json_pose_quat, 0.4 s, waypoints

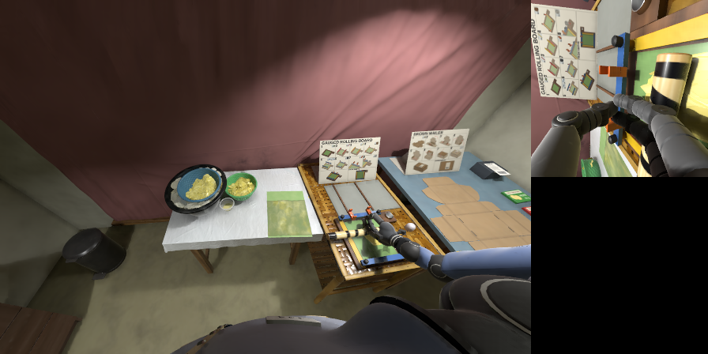R 538 -636 86, 85 -1 -53, -53 1 -85, 0, tips 0 -14 175, 15 -1 174, -15 -1 174. Base. Camera 130 -20 935, 69 -11 -71, -16 -99 0
{"arm": {"position": [0.538, -0.636, 0.086], "rotation": [0.341, -0.614, 0.623, -0.344], "gripper": 0.000, "thumb": [0.000, -0.014, 0.175], "index": [0.015, -0.001, 0.174], "middle": [-0.015, -0.001, 0.174]}, "base": [0.000, 0.000, 0.000]}

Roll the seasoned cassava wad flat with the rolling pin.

{"arm": {"position": [0.569, -0.638, 0.078], "rotation": [0.354, -0.608, 0.613, -0.361], "thumb": [0.000, -0.012, 0.175], "index": [0.015, 0.007, 0.177], "middle": [-0.015, 0.009, 0.178]}}
